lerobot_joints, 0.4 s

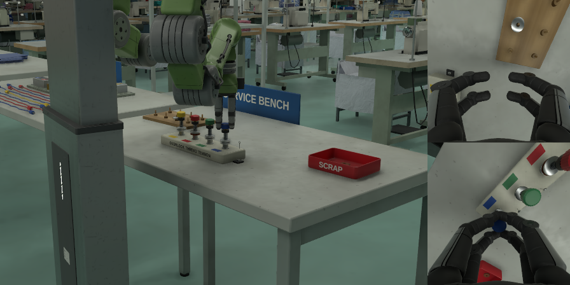R joints -45 -31 67 79 117 152 106, 314 39 920, 0 0 -100, 56 83 0, 0, tips 19 -3 146, 18 3 145, -18 5 145, -18 -1 145. L joints 32 -30 84 53 52 -137 -136, 402 396 929, 0 0 -100, 91 42 0, 28, tips 18 22 130, 18 -22 131, -18 -21 130, -18 22 130. Torso joints 754. Base. Camera -567 -1415 1313, 49 84 -25, 86 -50 0
{"right_j1.pos": -45.4, "right_j2.pos": -31.5, "right_j3.pos": 66.7, "right_j4.pos": 78.9, "right_j5.pos": 116.6, "right_j6.pos": 151.7, "right_j7.pos": 106.3, "right_grip.pos": 0, "right_thumb_x.pos": 18.9, "right_thumb_y.pos": -3.2, "right_thumb_z.pos": 145.9, "right_index_x.pos": 18.4, "right_index_y.pos": 3.5, "right_index_z.pos": 145.0, "right_middle_x.pos": -18.4, "right_middle_y.pos": 5.2, "right_middle_z.pos": 145.1, "right_ring_x.pos": -18.4, "right_ring_y.pos": -0.6, "right_ring_z.pos": 145.3, "left_j1.pos": 31.9, "left_j2.pos": -29.7, "left_j3.pos": 83.8, "left_j4.pos": 53.2, "left_j5.pos": 51.8, "left_j6.pos": -136.7, "left_j7.pos": -135.6, "left_grip.pos": 22, "left_thumb_x.pos": 18.4, "left_thumb_y.pos": 22.2, "left_thumb_z.pos": 130.5, "left_index_x.pos": 18.4, "left_index_y.pos": -21.8, "left_index_z.pos": 130.6, "left_middle_x.pos": -18.4, "left_middle_y.pos": -21.4, "left_middle_z.pos": 130.1, "left_ring_x.pos": -18.4, "left_ring_y.pos": 21.9, "left_ring_z.pos": 130.3, "t1.pos": 754.4, "forward.pos": 0.0, "left.pos": 0.0, "turn_left.pos": 0.0}

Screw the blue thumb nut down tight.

{"right_j1.pos": -45.3, "right_j2.pos": -29.9, "right_j3.pos": 63.5, "right_j4.pos": 82.0, "right_j5.pos": 114.5, "right_j6.pos": 154.4, "right_j7.pos": 151.8, "right_grip.pos": 0, "right_thumb_x.pos": 18.9, "right_thumb_y.pos": 25.2, "right_thumb_z.pos": 126.3, "right_index_x.pos": 18.4, "right_index_y.pos": -33.0, "right_index_z.pos": 117.2, "right_middle_x.pos": -18.4, "right_middle_y.pos": -33.6, "right_middle_z.pos": 115.8, "right_ring_x.pos": -18.4, "right_ring_y.pos": 35.2, "right_ring_z.pos": 115.7, "left_j1.pos": 31.8, "left_j2.pos": -29.7, "left_j3.pos": 83.9, "left_j4.pos": 53.1, "left_j5.pos": 51.8, "left_j6.pos": -136.8, "left_j7.pos": -135.5, "left_grip.pos": 22, "left_thumb_x.pos": 18.4, "left_thumb_y.pos": 22.5, "left_thumb_z.pos": 130.6, "left_index_x.pos": 18.4, "left_index_y.pos": -21.6, "left_index_z.pos": 130.8, "left_middle_x.pos": -18.4, "left_middle_y.pos": -20.9, "left_middle_z.pos": 129.6, "left_ring_x.pos": -18.4, "left_ring_y.pos": 22.2, "left_ring_z.pos": 130.4, "t1.pos": 754.2, "forward.pos": -0.2, "left.pos": 0.1, "turn_left.pos": 0.0}
